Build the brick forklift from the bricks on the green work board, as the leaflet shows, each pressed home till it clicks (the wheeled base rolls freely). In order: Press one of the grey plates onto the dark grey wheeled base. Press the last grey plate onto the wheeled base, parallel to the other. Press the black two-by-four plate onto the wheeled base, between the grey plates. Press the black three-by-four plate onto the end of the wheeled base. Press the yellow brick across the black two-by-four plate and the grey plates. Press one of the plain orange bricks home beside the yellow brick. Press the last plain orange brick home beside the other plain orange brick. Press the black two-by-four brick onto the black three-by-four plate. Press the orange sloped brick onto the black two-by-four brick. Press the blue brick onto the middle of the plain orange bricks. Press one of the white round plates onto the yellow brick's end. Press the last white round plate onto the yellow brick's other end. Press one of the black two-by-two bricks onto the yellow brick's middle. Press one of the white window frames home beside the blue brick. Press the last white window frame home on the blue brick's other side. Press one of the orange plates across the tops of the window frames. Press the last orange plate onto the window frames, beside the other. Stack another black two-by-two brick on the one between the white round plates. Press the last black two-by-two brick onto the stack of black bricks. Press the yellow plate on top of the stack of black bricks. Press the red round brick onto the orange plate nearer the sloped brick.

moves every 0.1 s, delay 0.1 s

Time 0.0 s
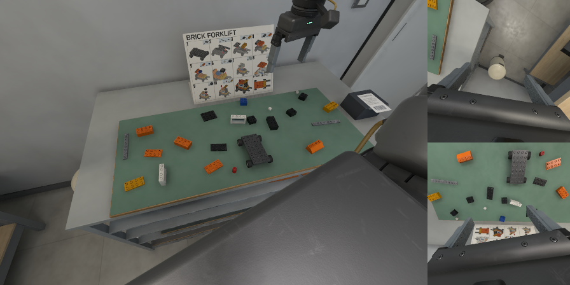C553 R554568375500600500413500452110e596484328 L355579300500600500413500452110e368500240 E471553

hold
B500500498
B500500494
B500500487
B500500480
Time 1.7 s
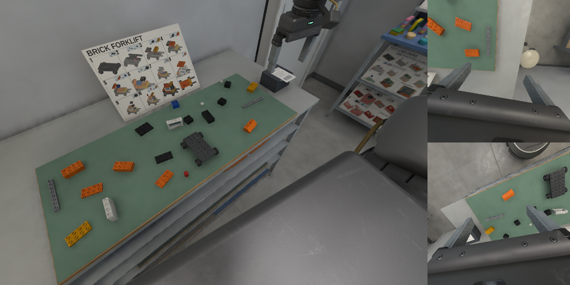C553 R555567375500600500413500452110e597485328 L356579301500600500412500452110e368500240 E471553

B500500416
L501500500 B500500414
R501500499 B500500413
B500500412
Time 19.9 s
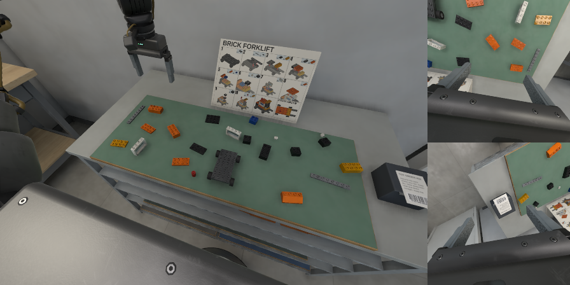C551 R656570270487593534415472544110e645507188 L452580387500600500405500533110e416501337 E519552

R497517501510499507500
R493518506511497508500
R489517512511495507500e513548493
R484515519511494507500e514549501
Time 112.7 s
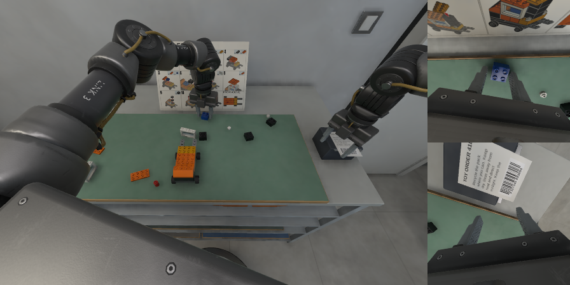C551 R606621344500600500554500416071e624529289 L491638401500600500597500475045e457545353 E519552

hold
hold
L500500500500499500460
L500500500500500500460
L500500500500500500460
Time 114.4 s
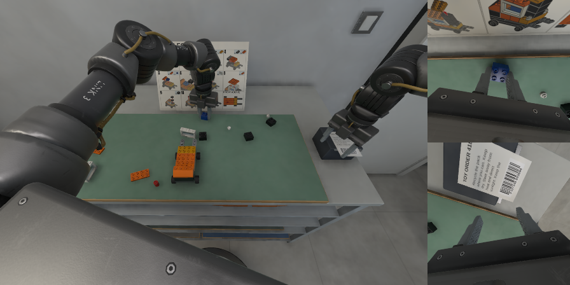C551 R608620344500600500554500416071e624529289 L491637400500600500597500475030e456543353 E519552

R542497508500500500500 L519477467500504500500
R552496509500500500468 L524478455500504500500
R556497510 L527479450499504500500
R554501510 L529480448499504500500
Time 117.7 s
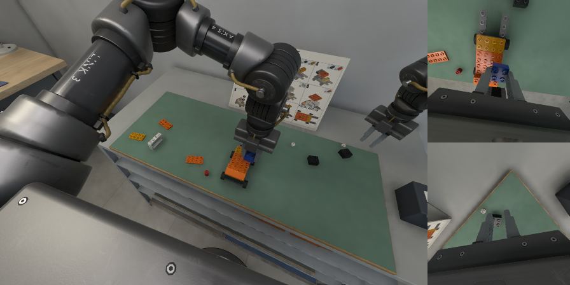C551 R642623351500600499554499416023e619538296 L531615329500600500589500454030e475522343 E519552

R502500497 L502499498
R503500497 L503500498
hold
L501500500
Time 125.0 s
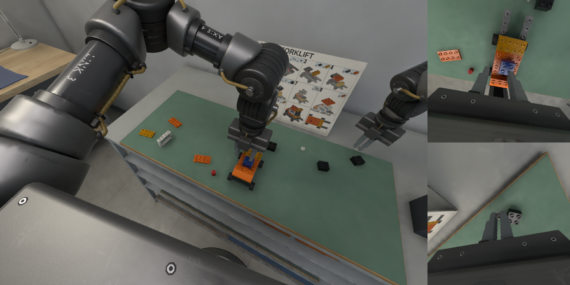C551 R634628351500600500557500418008e622540293 L522614333500600500588500452029e467521347 E519552

R442484498500493500500 L446501525500502501500
R441487498500492500500 L446503526500502500500
R441489497500492501500 L446504525500502500500
R441489496499492501500 L446504524500502500500
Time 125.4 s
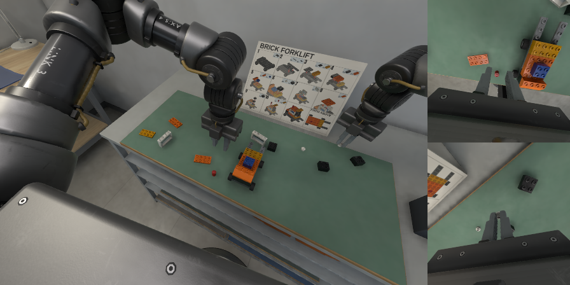C551 R612622350500600501566500424008e622534292 L502615342500600500587500450029e446521350 E519552

R440489496499493501500 L445504524500502501500
R439489497500492500500e477484512 L445504525e447502496
R440489497500492500500e474481512 L445505525500502500500e448502493
R440489497500492500500e471483513 L445504525500502500500
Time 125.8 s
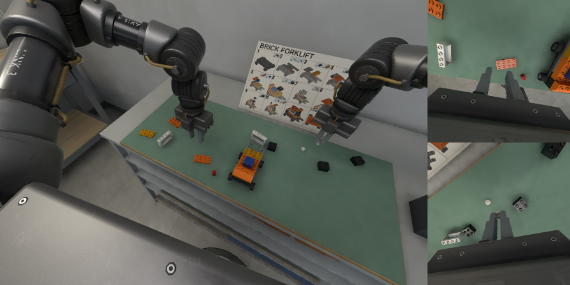C551 R587617348501600500574500433008e614528296 L479616353500600500585500447029e425522349 E519552

R440490496500493501500e471490514 L445504524500502500500
R440491497500493501500 L446505524
R440493497499492501500 L450508523500502501500
R440495497499492500500 L457511520
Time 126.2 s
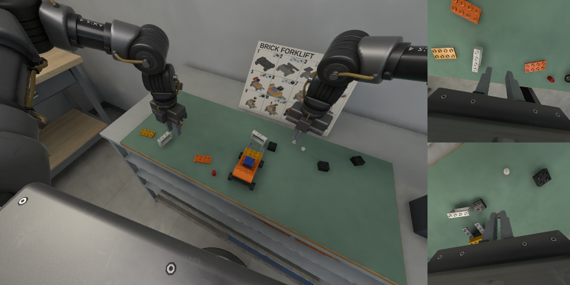C551 R566614348500600500579500439008e602525302 L461618361500600500584500446029e407525345 E519552

R440497496500492500500 L469514514
R441498496500492500500 L481514509500501500500
R444500497500492501500 L492510504
R450502497500493501500
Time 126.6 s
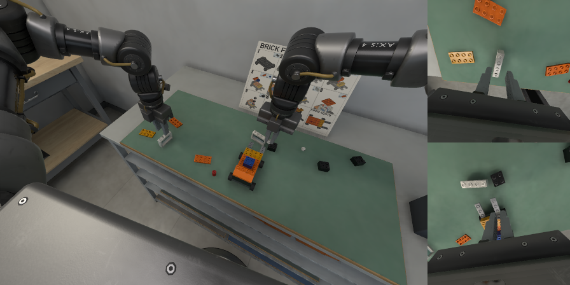C551 R544614346500600500585500448008e587525307 L452623365500600499583500444029e401529343 E519552

R462506498500494500500 L500500500
R475507499500495500500
R488506499
hold
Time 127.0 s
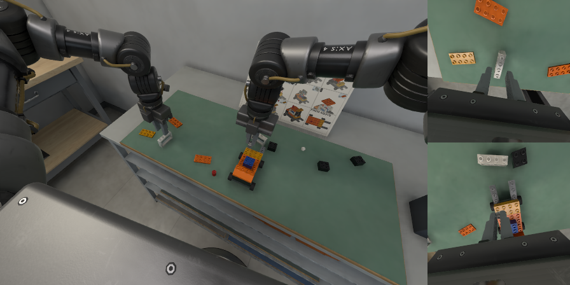C551 R533616345500600500589500454008e578527309 L452623365500600499583500444029e401529343 E519552

hold
hold
hold
R500506500
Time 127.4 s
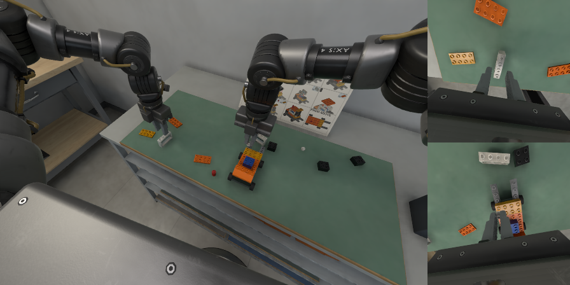C551 R532616345500600500589500454008e577527309 L452623365500600499583500444029e401529343 E519552

R500512501
R501515501
R501514500
R501511500501500500500
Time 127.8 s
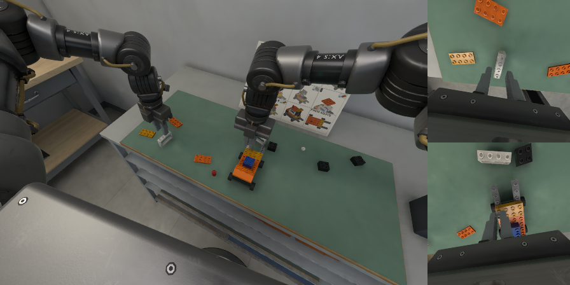C551 R532621346500600500589500454008e577531310 L452623365500600499583500444029e401529343 E519552

R500508499 L500500499
hold
hold
hold
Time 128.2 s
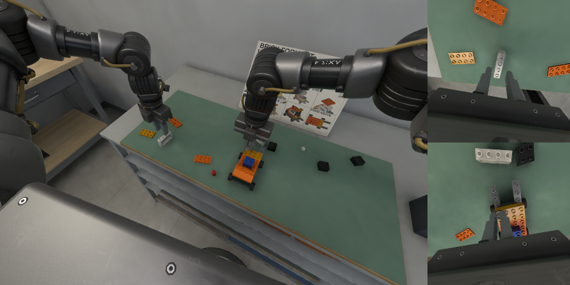C551 R532623346500600500589500454008e578532310 L452623365500600500583500444029e401529343 E519552

R500502501
hold
hold
R500501500
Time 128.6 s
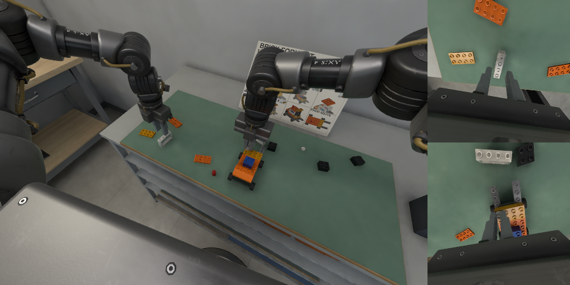C551 R532623346500600500589500454008e577532310 L452623365500600500583500444029e401529343 E519552

R500499500e499495499
R500497500
hold
hold
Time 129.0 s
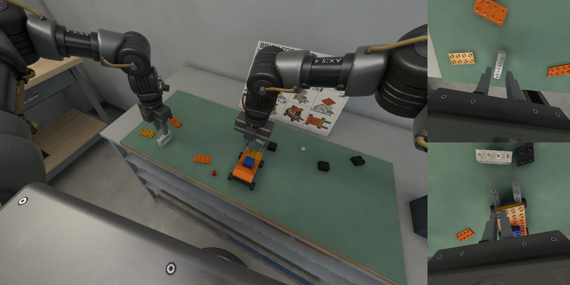C551 R532622346500600500589500454008e577530310 L452623365500600499583500444029e401529343 E519552

R500501500
R500504500
hold
hold
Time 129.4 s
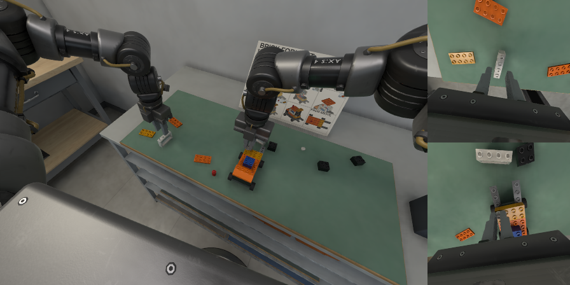C551 R532623346500600500589500454008e577531310 L452623365500600499583500444029e401529343 E519552

hold
R500503499
R500505500
R500505500
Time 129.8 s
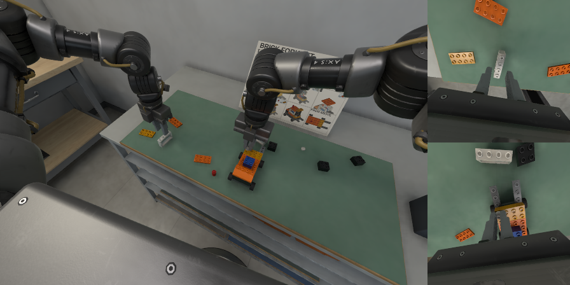C551 R532623346500600500589500454008e577531310 L452623365500600500583500444029e401529343 E519552

hold
hold
R500501500
R500500500
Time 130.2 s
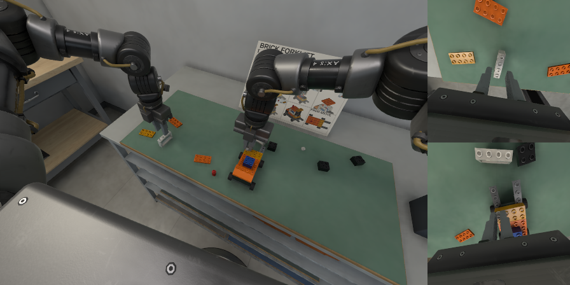C551 R532623346500600500589500454008e577532310 L452623365500600499583500444029e401529343 E519552

hold
R500500500500500500510
R500500499500500500508
hold
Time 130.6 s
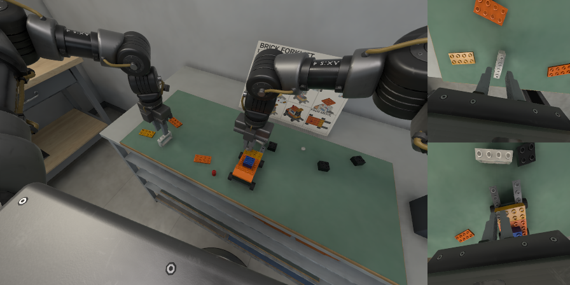C551 R532623346500600500589500454018e577531310 L452623365500600499583500444029e401529343 E519552

hold
R500499500
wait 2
R500500500
R500499500
R501492500
R505484501
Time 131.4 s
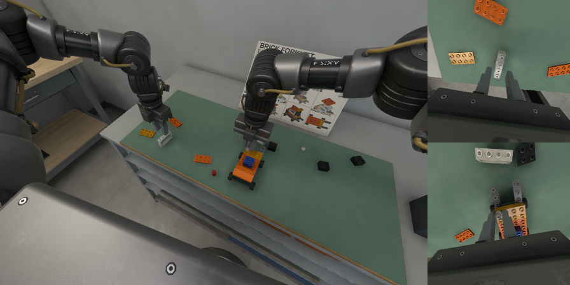C551 R532623346500600500589500454016e577531310 L452623365500600499583500444029e401529343 E519552

R522483503
R540489506500500500507
R556497509
R562503511
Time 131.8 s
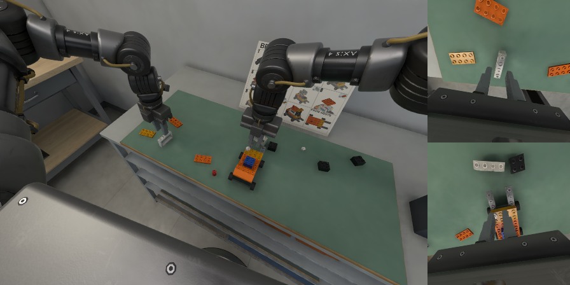C551 R545618348500600500589500454023e587527307 L452623365500600499583500444029e401529343 E519552

R564507511
R562508510
R561509510
R562510511
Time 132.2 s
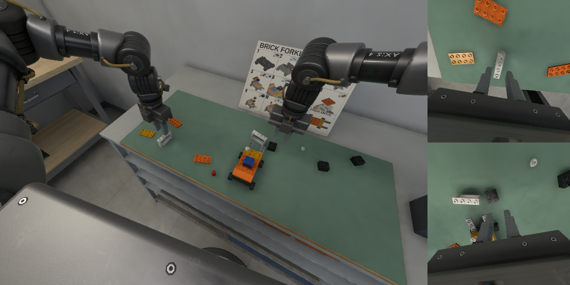C551 R566620351500600500589500454023e600529303 L452623365500600499583500444029e401529343 E519552

R559512510
R553515509e516507494
R538517506
R523516504
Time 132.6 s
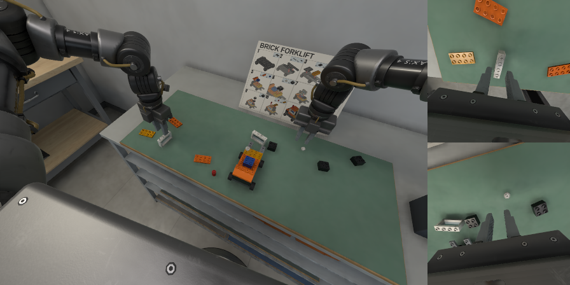C551 R587626355500600500589500454023e606532301 L452623365500600499583500444029e401529343 E519552

R509510502
R504504501
hold
hold
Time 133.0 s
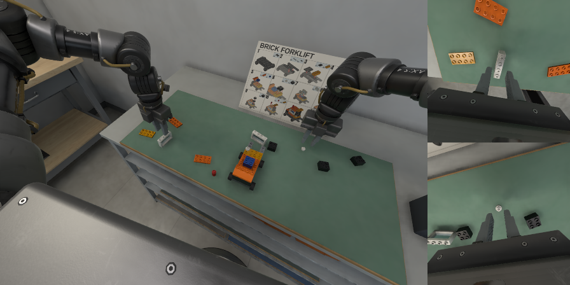C551 R592629356500600500589500454023e607534301 L452623365500600499583500444029e401529343 E519552

hold
R499508500
R499517500
R499523499
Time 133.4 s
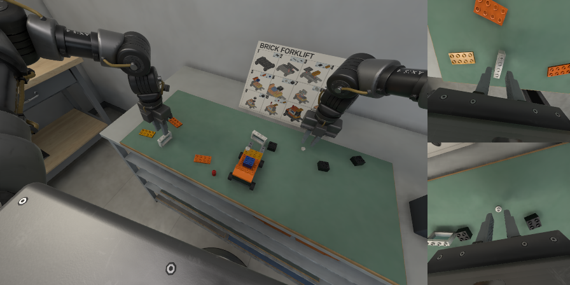C551 R592632356500600500589500454023e607536302 L452623365500600499583500444029e401529343 E519552

R500521500
R500513500
hold
R499500500
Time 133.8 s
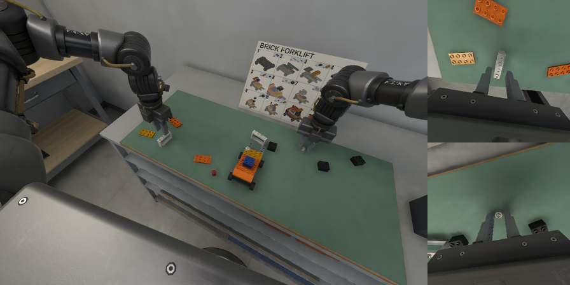C551 R592638356500600500589500454023e607540302 L452623365500600499583500444029e401529343 E519552

hold
hold
R500500500500500500490
hold
hold
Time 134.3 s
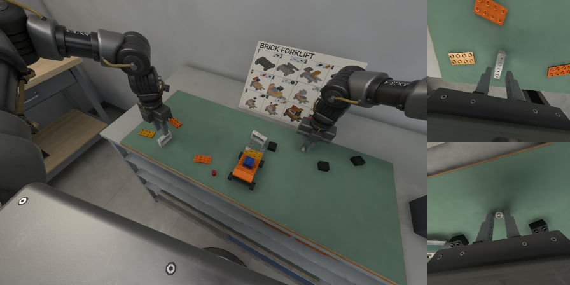C551 R591638356500600500589500454020e607540302 L452623365500600499583500444029e401529343 E519552

hold
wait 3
R500501500
R500502500
hold
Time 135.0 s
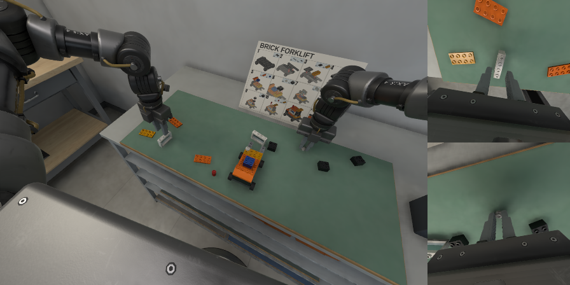C551 R591638356500600500589500454013e607541302 L452623365500600499583500444029e401529343 E519552

hold
R500501499500500500487
hold
hold
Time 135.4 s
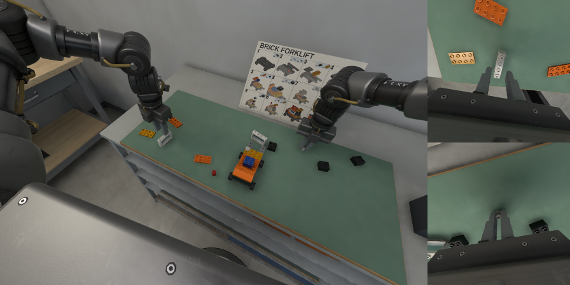C551 R591638356500600500589500454008e607541302 L452623365500600499583500444029e401529343 E519552

R501501500
hold
hold
R499494499
R495486498
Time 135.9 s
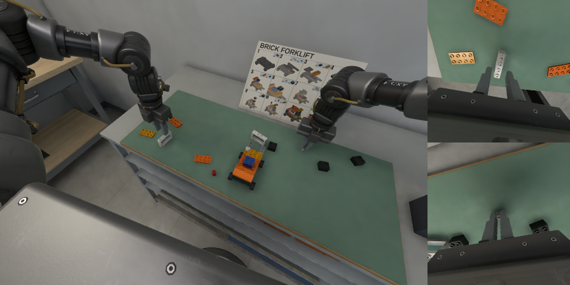C551 R591638356500600500589500454008e607540302 L452623365500600499583500444029e401529343 E519552

R483477495
R471472490
R460471486
R454471485
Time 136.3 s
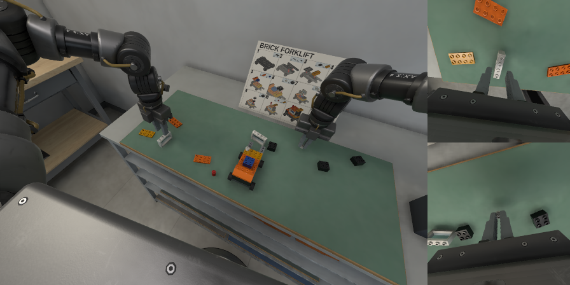C551 R582628353500600501589500454008e606533302 L452623365500600499583500444029e401529343 E519552

R450473483
R450474483
R449476483
R448479483
